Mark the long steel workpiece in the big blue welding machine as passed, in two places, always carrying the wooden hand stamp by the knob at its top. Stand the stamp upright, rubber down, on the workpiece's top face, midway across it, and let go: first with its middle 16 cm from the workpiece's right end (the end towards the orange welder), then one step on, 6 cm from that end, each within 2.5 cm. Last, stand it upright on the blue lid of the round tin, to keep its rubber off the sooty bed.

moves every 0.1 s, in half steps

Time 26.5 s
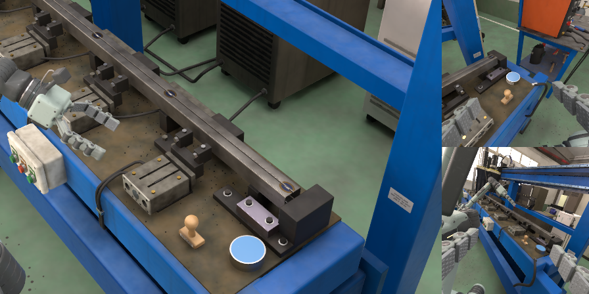C542 R466705345492507599600497508116e449780262 L452712488584550480493474404116e353752493

L500500500500500500496
L508508497501496504500
L521518493502492510490
L535530490502486516500
L544540486503480520483
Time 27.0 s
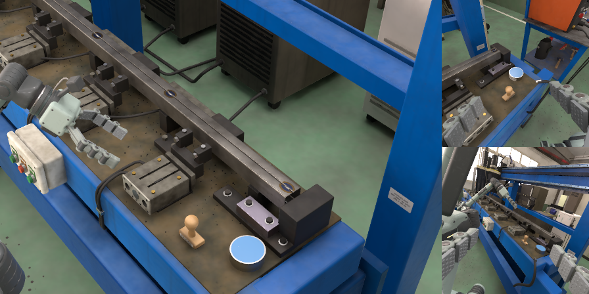C542 R466705345492507599600497508116e449780262 L458718486581558488503475403105e352748494

L550546484502478523500
L551548484502476525493
L554552485503476526500e541426526
L555554487503476526491e556430531
L553556487503476526500e567436533
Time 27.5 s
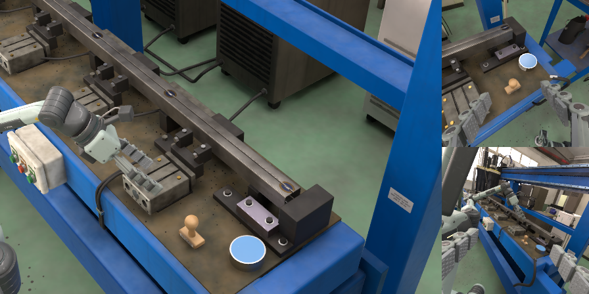C542 R466705345492507599600497508116e449780262 L472732482564577507531482407085e361729500

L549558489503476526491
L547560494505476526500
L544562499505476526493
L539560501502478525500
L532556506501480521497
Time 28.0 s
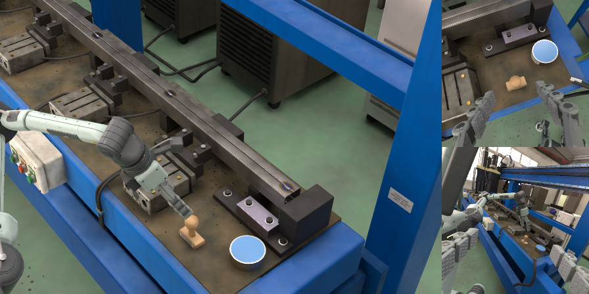C542 R466705345492507599600497508116e448780262 L484749481539590521554496416072e387718508

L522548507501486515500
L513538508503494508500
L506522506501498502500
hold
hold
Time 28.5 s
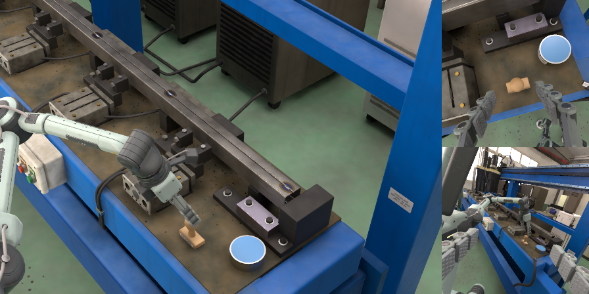C542 R466705345492507599600497508116e448780262 L487756483533591524559500419071e395719510

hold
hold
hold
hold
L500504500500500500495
